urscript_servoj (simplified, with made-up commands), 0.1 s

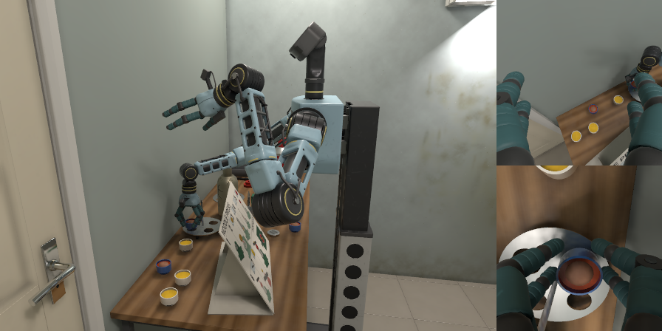R joints 49 2 -55 47 45 -78 34, 544 -42 60, 0 10 -99, 100 0 0, 27, tips 19 -23 130, 19 20 129, -19 32 131, -19 -32 131. L joints 14 57 43 142 87 -96 98, 395 302 547, 81 -31 -50, -44 -89 -16, 112, tips 19 66 131, 19 -66 131, -19 -66 131, -19 66 131. Torso joints 784. Base. Camera 61 1180 684, 18 -94 -28, -98 -18 -1
right: servoj([0.8571, 0.0371, -0.9547, 0.8216, 0.7770, -1.3664, 0.5983])
right: rq_move(194)
right: set_thumb([0.019, -0.023, 0.130])
right: set_index([0.019, 0.020, 0.129])
right: set_middle([-0.019, 0.032, 0.131])
right: set_ring([-0.019, -0.032, 0.131])
left: servoj([0.2425, 0.9890, 0.7502, 2.4790, 1.5108, -1.6683, 1.7044])
left: rq_move(0)
left: set_thumb([0.019, 0.066, 0.131])
left: set_index([0.019, -0.066, 0.131])
left: set_middle([-0.019, -0.066, 0.131])
left: set_ring([-0.019, 0.066, 0.131])
set_torso([0.784])
set_base([0.000, 0.000, 0.0000])

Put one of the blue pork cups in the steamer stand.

right: servoj([0.8552, 0.0360, -0.9555, 0.8177, 0.7760, -1.3625, 0.5968])
right: rq_move(193)
right: set_thumb([0.019, -0.023, 0.129])
right: set_index([0.019, 0.020, 0.128])
right: set_middle([-0.019, 0.020, 0.128])
right: set_ring([-0.019, -0.020, 0.128])
set_base([0.000, 0.000, 0.0002])
